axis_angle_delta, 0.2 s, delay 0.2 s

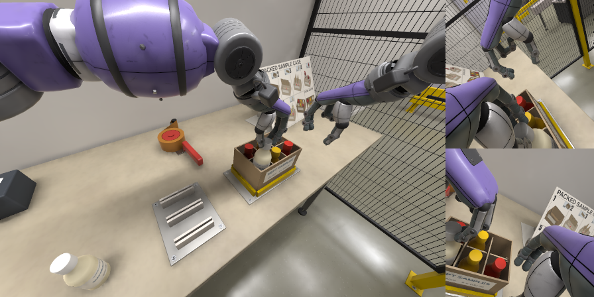R 458 -290 203, 0 0 -100, 99 15 0, 47, tips 15 16 124, 23 77 125, 6 78 125, -10 40 66. L 460 -160 187, 0 0 -100, -40 92 0, 18, tips 15 -29 124, 23 -62 125, 5 -62 126, -10 -43 55. Base. Head -7 41. Camera 182 -11 420, 75 -10 -66, -13 -99 0

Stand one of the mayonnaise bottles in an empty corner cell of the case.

right position: 0.0 0.0 0.0; gripper: 4.7; thumb: 0.0 0.0 0.0; index: 0.0 0.0 0.0; middle: 0.0 0.0 0.0; ring: 0.0 0.1 -0.1
left position: 0.0 0.0 -5.5; rotation: -0.72 -0.63 0.29 0.1; gripper: 0.3; thumb: 0.2 -2.6 -1.0; index: -0.2 1.3 -0.5; middle: 0.0 1.4 -0.6; ring: 0.0 0.0 0.0
base: 0.0 0.0 0.0
